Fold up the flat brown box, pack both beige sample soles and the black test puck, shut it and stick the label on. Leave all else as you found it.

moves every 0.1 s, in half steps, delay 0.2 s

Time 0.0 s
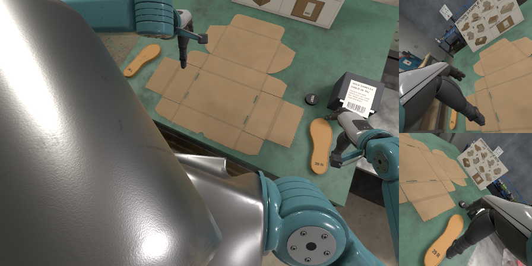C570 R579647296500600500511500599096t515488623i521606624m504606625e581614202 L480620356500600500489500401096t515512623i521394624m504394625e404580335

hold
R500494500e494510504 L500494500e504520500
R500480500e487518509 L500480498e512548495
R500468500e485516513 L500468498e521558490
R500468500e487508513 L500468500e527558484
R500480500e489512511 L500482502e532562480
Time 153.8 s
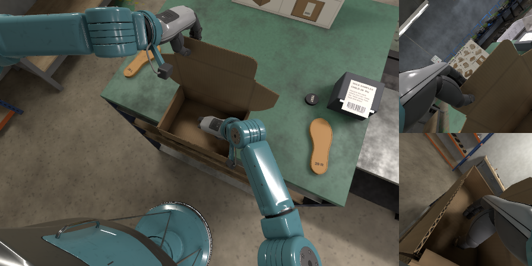C570 R498673311508598516415498552060t513508624i521583625m504584625e534623224 L486604342515597521442526423011t515468625i521442626m504442626e391566312

Lt500495500m500505499
Lt500494498i500506498m500502499
Lt502482492i499514494m500505497
Lt503471486i497522490m500508495
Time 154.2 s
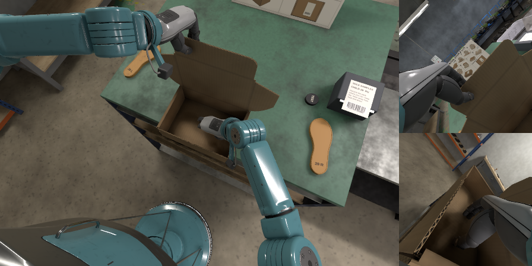C570 R498673311508598516415498552060t513508624i521583625m504584625e534623224 L486604342515597521442526423001t515464625i521447626m504449625e391566312

Lt504468484i497524488m501509495
Lt503468484i496524488
hold
hold
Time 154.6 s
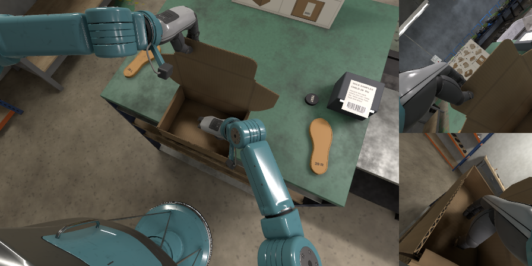C570 R498673311508598516415498552060t513508624i521583625m504584625e534623224 L486604342515597520442526422000t516462624i521449626m505451624e391566312

L500502500513500491500
L498504498525500482500
L496506496532502476500
L496508496532502476500
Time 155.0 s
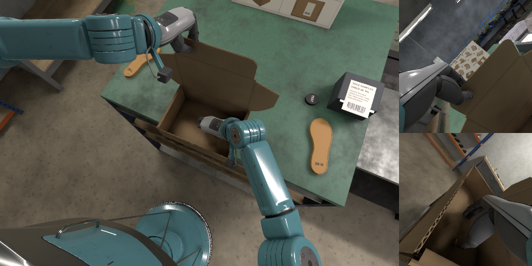C570 R498673311508598516415498552060t513509624i521583625m504584625e534623224 L485604342521593529444536425000t516462624i521449626m506451624e388568312

L496508496530500476500e476536504
L496510496532500476500e480538502
L496512496532500476500e484544501
L494514494532500474500e488550499
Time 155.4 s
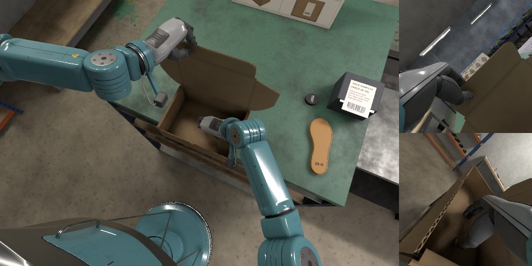C570 R498673311508598516415498552060t513509624i521583625m504584625e534623224 L485604341536580548452560436000t515462624i521449626m506451624e383576313

L495518492532500474500e490554497
L493522489532500474500e492558495
L495526492532500474500e496558494
L496530496532500476500e505560490
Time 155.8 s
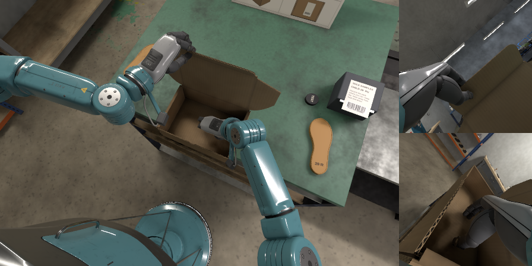C570 R498673311508598516415498552060t513509624i521583625m504584625e534623224 L484606339548560564464580452000t515462624i521449626m506450624e381586313

L500536504532500476500e509558489
L503542508532500476500e515556487
L505550512532502476500t505470485m499510495e523556484
L507556517532502478500e532556480
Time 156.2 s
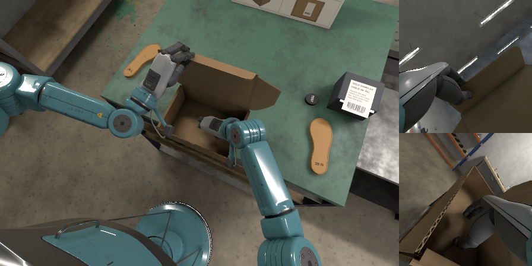C570 R498673311508598516415498552060t513509624i521583625m504584625e534623224 L484610338556534575480594472000t515460623i521448626m506449624e383597311

L508566521530500478500i498525487m499512494e544560475
L510570521528500480500e550560472
L507552515517500489500
hold
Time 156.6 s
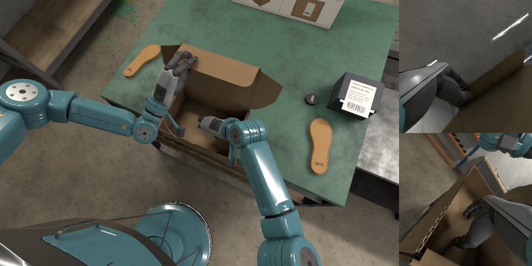C570 R498673311508598516415498552060t513509624i521583625m504584625e534623224 L485619341560506580497600495000t513461624i521449626m501448625e391608306

hold
hold
hold
hold
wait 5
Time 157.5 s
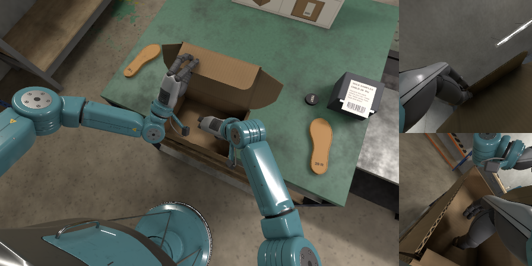C570 R498673311508598516415498552060t513509624i521583625m504584625e534623224 L485620342560501580499600499000t513461624i521449626m501447625e393610305

L494502494487500509500t504484494i499512495m503507496
L489484481479500514500t501500500i500501500m500501500
L488470477473500518500t500501500i500499500m499499500
L489462481472500520500t500501500i500499500m499498501
L491460481472500522500t500501500i500498500m499497500e467452517
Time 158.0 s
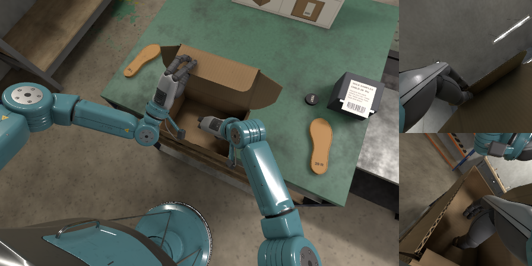C570 R498673311508598516415498552060t513509624i521583625m504584625e534623224 L483615337559518579490598485001t514464624i520448626m501447625e387606307

L490460479474500520500t500502499i500493501m500496500e475452514
L485462467481500515500t500507500i500487500m500491500e477464510
L479464456489500509500t501512500i500480498m501489500e481478507
L476470448494500506500t501509500i501487498e488486503
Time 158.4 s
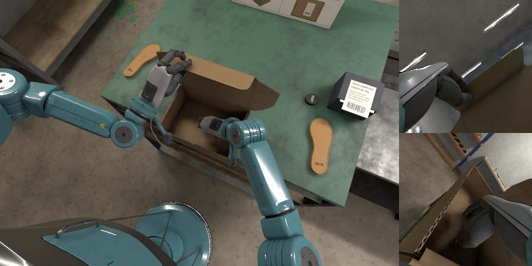C570 R498673311508598516415498552060t513509624i521583625m504584625e534623224 L480607330556537574478593470012t514468624i520442627m501440625e380597310

L478476448494500504500t501503500i501494499m502495500
L487486467t501498500m502498500
hold
L502502502m501500500
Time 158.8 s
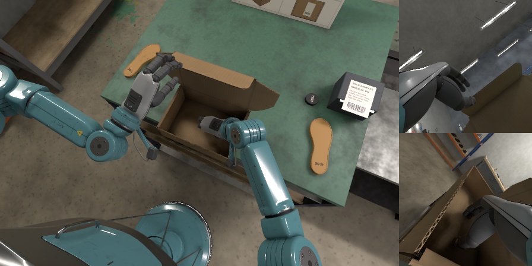C570 R498673311508598516415498552060t513509624i521583625m504584625e534623224 L476603322555541573476591467026t515474624i521433625m503434625e378595311

Li500501500
R504522498 L500502504500500502500t500504500i500497500m500497500
R508520507 L493500508493502511500t500509500i500491500m500491500
R511516517 L485498513486504519500t500514500i500486500m500486500
R516516525500502502500 L479498516480504525500t500517500i500483500m500483500
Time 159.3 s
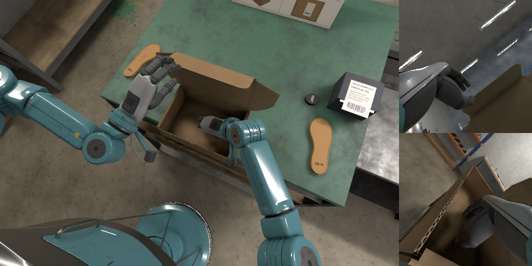C570 R498673311508598516415498552060t514508624i521583625m504584625e533623225 L475603322554543572473590466031t515476624i521430625m504430625e377594311

R520518532t497502500i500501500 L477498518478504528500t500514500i500487500m500486500e460450503
R521518534502502502500t495503500 L477496516478506530500t500509500i500492500e460444501
R521518536t493503500 L477496516478506528500e460446499
R521516536t492504500 L475498518478506528500e462450495
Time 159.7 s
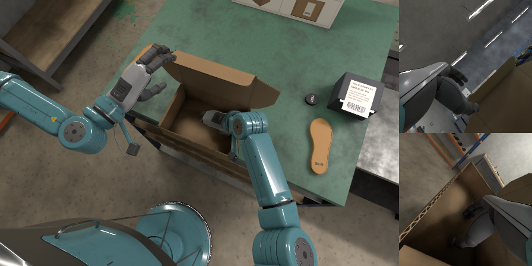C570 R501673317508599515416499554062t520507624i522584625m504584625e530620230 L470603324546563563455577455066t515493624i521413625m504412625e369584312

R519516534t491505500 L477498518480506529500e468452494
R514516521502500502500t492505500 L487498511487504517500
R509516509t493505500i499500501
R506516502502500502500t495505500 L500502504498500502500
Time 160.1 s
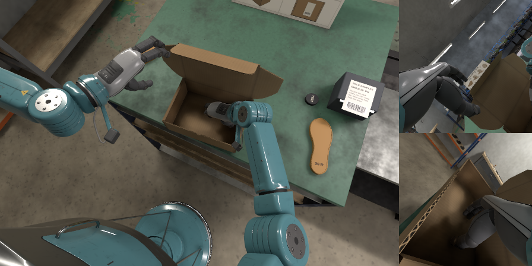C570 R503673323508599515416499554061t515508624i522584625m504584625e527618236 L465602326536578552441562448068t515495624i521412625m504411625e363576311

Rt498504500
Rt500503500
Rt501502500
Rt502502500
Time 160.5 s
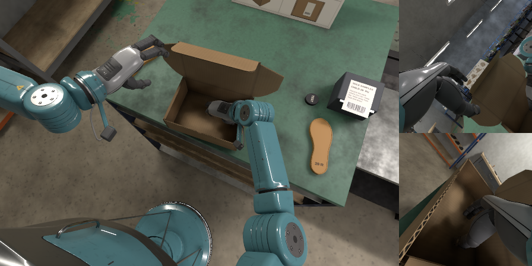C570 R504673324507598516416497554059t511510624i521585626m504584625e527618236 L464602327535578551441561447068t515495624i521412625m504411625e362575310

Rt503502500 L502504502
Rt504502500
Rt505502501i500499500
Rt505502501
Rt506502501
Rt506502500i500499499
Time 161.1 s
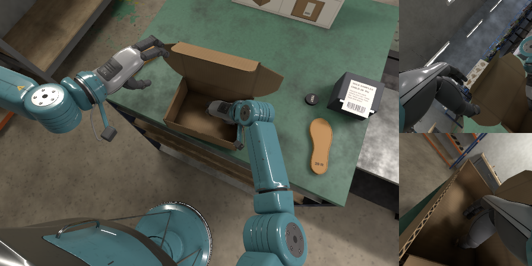C570 R504673324507598516416497554059t512510624i521584626m504584625e527618236 L464603327535578551441561447068t515495624i521412625m504411625e362575311

R504518500500504500500t507502500 L498502504496500504500
R506520506500510500500 L491500509491502511500
R507516511500512502500t507501501 L485498513489504517500
R507506513500514504500i500501500 L483498513486504519500
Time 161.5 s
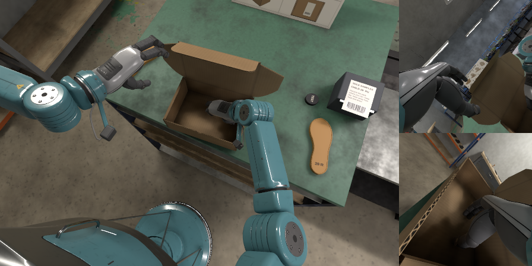C570 R504673325509598516417498556059t514509624i521583625m504584625e526618236 L464603327533581549438557446068t515495624i521412625m504411625e362574310

R505484508 L485500513484502519500
R502452502502500502500t502503500 L489500509487502517500
R499418490504494498500t498501500 L490498505489502513500
R492404475502488498500t496499500 L492498503491502509500
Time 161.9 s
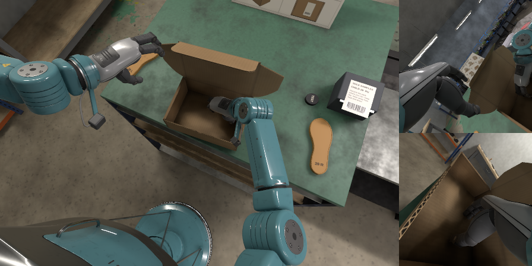C570 R505668327509598515421498561059t520511625i521584625m504584625e527616237 L460603329522589540430543443068t515495624i521412625m504411625e359569309

R491408463502486498500 L492500505493506510500
R493422457500488498500 L489502509493512511500
R504442450e543484469 L483506511491520513500
R518460447498498502500e543488463 L477512514491528515500
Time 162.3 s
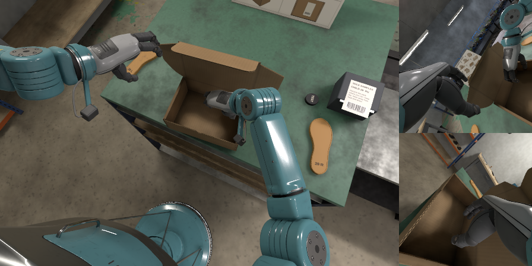C570 R504650320510598518416499554059t516510625i521584625m504584625e536612232 L458603330517593533424534444068t515495624i521412625m504411625e358567308

R536472445496500504500 L471522518491532515500
R551478440496502504500 L466530521491534513500
R563482435496504504500e529498466 L462534523491534513500e471504488
R569484433496504504500e545490431 L460538525493534513500e477504490
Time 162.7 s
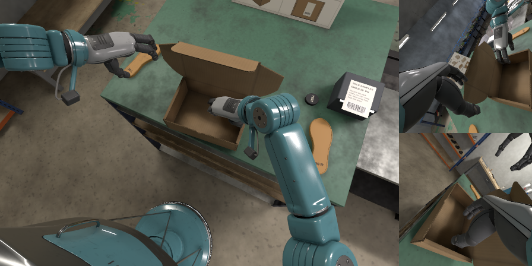C570 R510643308509598516416498554059t516510625i521584625m504584625e545610223 L452607333513596524411522461068t515495624i521412625m504411625e351567306

R574486432496504504500e548482429 L460538525493534513500
R575490434 L460538525491534515500
R571490439496498504500 L462536523491536513500
R569492441494492504500 L464534523493536510500
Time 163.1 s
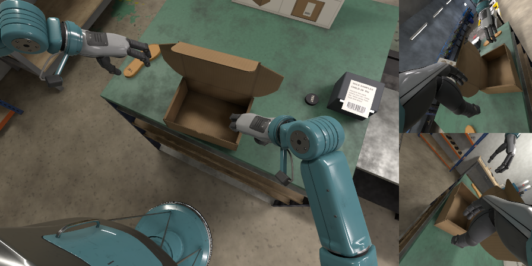C570 R526639294507599514417498556059t516510625i521584625m504584625e554608208 L443615338508598515402511483068t515495624i521412625m504411625e348569304

R568492445494488502500 L464532523495536508500
R570494445492484501500 L464532523496538506500
R572496445492482503500 L464532523496538504500
R572496447494482504500 L466532523496538504500
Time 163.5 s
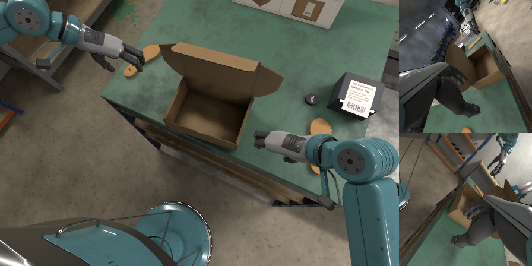C570 R540638281504599510413499549059t516510625i521584625m504584625e558605199 L435622343506599509401505509068t515495624i521412625m504411625e349574305

R572496447494482502500 L466532523496538506500
R574494448492482501500 L466532523496538506500
R576496448492482501500 L466530523496538506500
R576496450494482502500 L468530524496536504500
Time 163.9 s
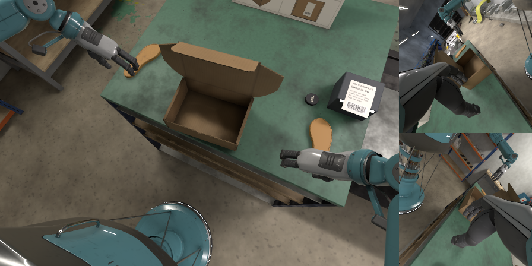C570 R555637270501600506407498537059t516510625i521584625m504584625e560602195 L428629348505600504407503536068t515495624i521412625m504411625e354578308

R578498452494482502500 L468530526496536504500
R578498454492482501500 L468532526496538506500
R561500465492486501500 L477524518498530506500
R529500482496492500500 L489512509
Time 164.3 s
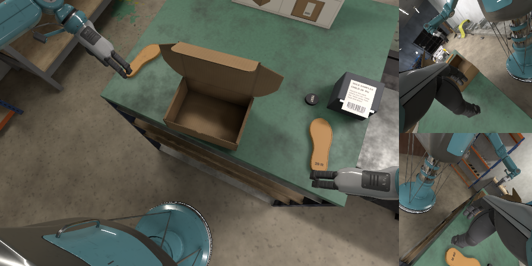C570 R572636259498600502403498524059t516510625i521584625m504584625e561598197 L421635353503600499420503559068t515495624i521412625m504411625e366582311

hold
R500500500 L498498500
L500500500500500500500
R500502502
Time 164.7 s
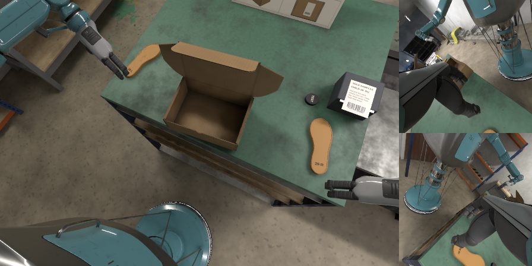C570 R575636257498600501402498521059t516510625i521584625m504584625e561596199 L419636354501600499423502564068t515495624i521412625m504411625e369583312

L500500500
B504501500
B514504500
B529508501
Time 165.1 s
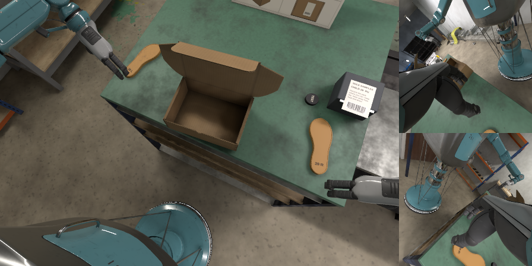C570 R575636257498600501402498521059t516510625i521584625m504584625e561596200 L419636354502600499423502564068t515495624i521412625m504411625e370583312

B542512501
B551515501
B554516501
B551515501
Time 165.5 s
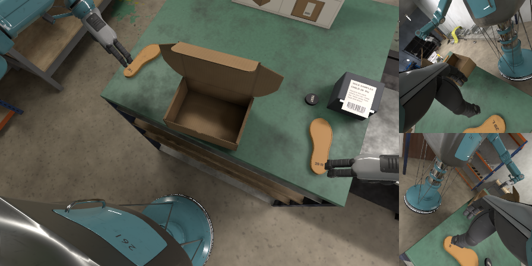C570 R579636275498600500402498521059t516510625i521584625m504584625e564596217 L422637371502600499423502564068t515495624i521412625m504411625e372583329

B544513501
B533510501
B518506500
hold
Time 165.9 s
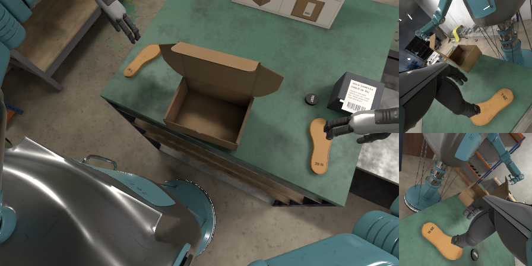C570 R582636296498600500402498521059t516510625i521584625m504584625e568596238 L425637392501600498423502564068t515495624i521412625m504411625e376583349

hold
hold
hold
hold
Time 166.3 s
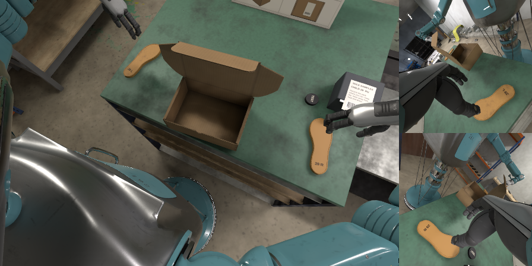C570 R582636296498600500402498521059t516510625i521584625m504584625e568596239 L425636392502600499423502564068t515495624i521412625m504411625e376583350

hold
hold
R504546498500502500500t499495500i500504501m500504500 L496544496
R508592501500506500500 L494590494500498500500
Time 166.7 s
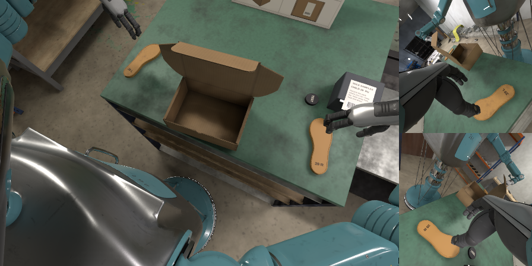C570 R582636296498600500402498521059t516510625i521584625m504584625e568596239 L425636392502600499423502564068t515495624i521412625m504411625e376583350

R508614501500508500500 L492612493
R508602499500508500500 L494602494502498500500
R504564496 L494564496502498500500
R502524498 L498522498
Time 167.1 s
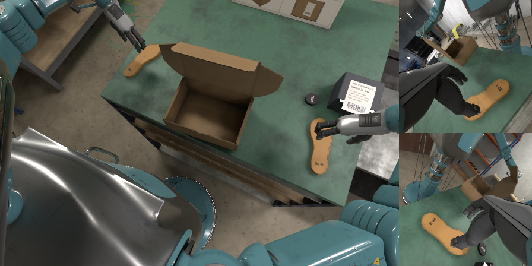C570 R584657296498600500403498525068t515505625i521588626m504588625e565604241 L424657391501600499422502563068t515495624i521412625m504411625e377593349

L500502500
hold
L500500500
R500502500 L500502500
R500520500500504500500 L498520500
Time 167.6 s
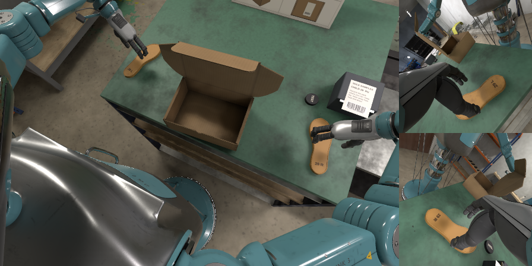C570 R584660296498600500403498526068t515505625i521588626m504588625e564605241 L424660391501600499422502563068t515495624i521412625m504411625e377594349

R500540500500506500500 L500540500
R500548500 L500548500
R500544502500502498500 L500544500
R500538502 L500538502
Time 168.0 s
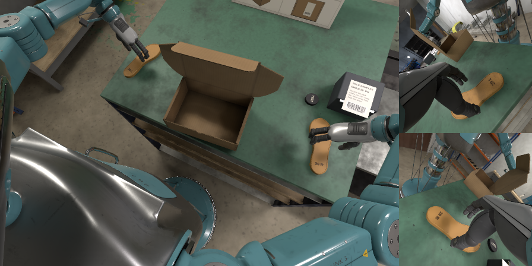C570 R584667296498600500404498529068t515505625i521588626m504588625e563607242 L424666391502600499422502563068t515495624i521412625m504411625e380598348

R500534500 L500534500
R500522500 L500522500
hold
hold
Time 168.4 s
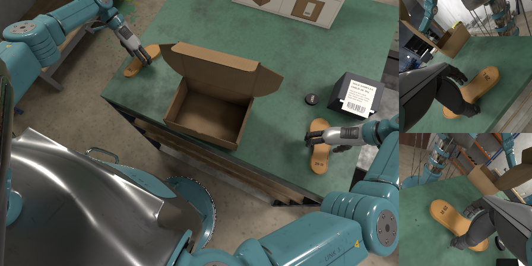C570 R584674296498600500404498529068t515505625i521588626m504588625e561609245 L424673391502600499422502563068t515495624i521412625m504411625e385602348

hold
hold
Rt500500499
L498498498
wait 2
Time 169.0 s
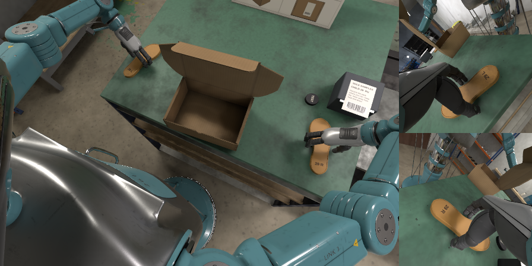C570 R584674296499600500404499529068t515505625i521588626m504588625e561609245 L424673391501600499422502563068t515495624i521412625m504411625e385602348

hold
Rt500507501i500497500m500495500 L500502502t500494500i500506500m500505500
L500502504
Rt500506500i500497500m500495500 L502502502i500506500m500505500
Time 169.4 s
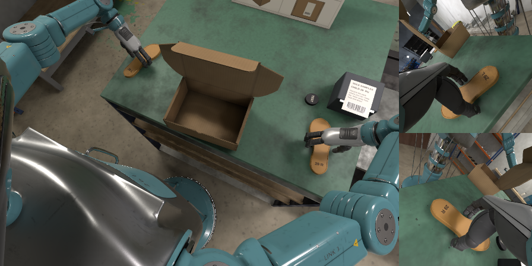C570 R584674296499600500404499529066t515506624i521588626m504587625e561609245 L423673391501600499422502563066t515494624i521413625m504412625e385602348

Rt500503500i500496500m500495500 Lt500495500i500505500m500505500
Rt500503500m500495500 Li500505500m501500500
Rt500503500i500496500m499500500 Lt500496500i500505500m500499500
Rt500503500i500496500m500501500 Lt500496500i500505500
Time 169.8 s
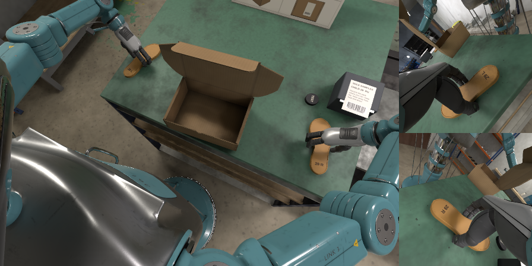C570 R584673296499600500404499529055t515512625i521583626m504581625e561609245 L423673391501600499422502563054t515487624i521421625m504418625e386602348

Rt500504500i500496500m500502500 Lt500496500i500500501
Rt500499500i500495500 Lt500496500i500499500
Ri500495500 Lt500498500i500502500m500501500
Ri500494500 Lt501489498i500509498m500505499
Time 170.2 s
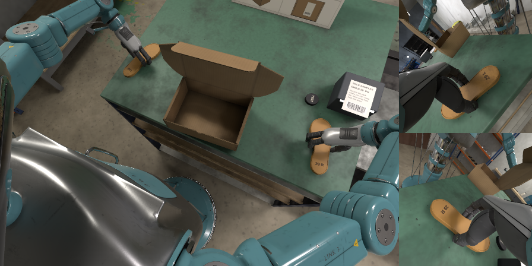C570 R584673296499600500404499529051t515514625i521578626m504582625e561609245 L423673391501600499422502563051t515485624i521422626m504416625e386602348

Ri500494500 Lt501479496i499515497m500508499
Rt500503500i500498500m500499500 Lt502474494i499517496m500508498
R500490500t501513498i500493498m500495499 L500490500
R500472500t502524496i499487497m500492499 L500472500t502474494i500519496m500508499e481480509
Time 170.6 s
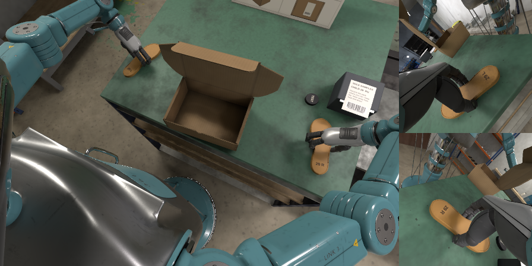C570 R584673296499600500404499529050t515512625i521573626m504582625e561609245 L423674391501600499422502563045t515482624i521425625m504419625e386602348

R500448500t502527494i499483495m500492498 L500448502e467466507
R500430498t502525495 L498428500e457458509
R500412500t502526494i500480495m500490498 L498410500e455452509
R500400500502500502500m500491498 L500398500
